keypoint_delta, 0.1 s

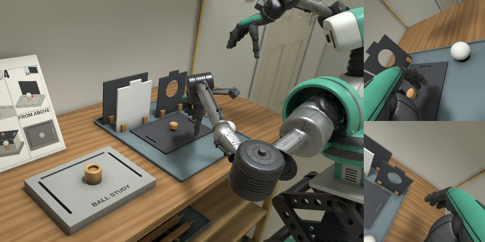R 247 297 1127, 0 100 0, -68 0 74, 96, tips 15 -12 123, 21 106 124, 4 106 125, -13 107 122, -28 104 102. L 112 515 966, 1 100 6, -5 6 -100, 77, tips 15 -1 125, 24 -92 126, 6 -93 125, -10 -40 66, -22 -39 60. Base. Camera 1395, 6 47 88, 99 -12 0

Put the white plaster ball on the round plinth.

R500500500500500500500499500 L543501536496501505506497503t500500500i500500500m500500500r500500500l500500500 B500500500
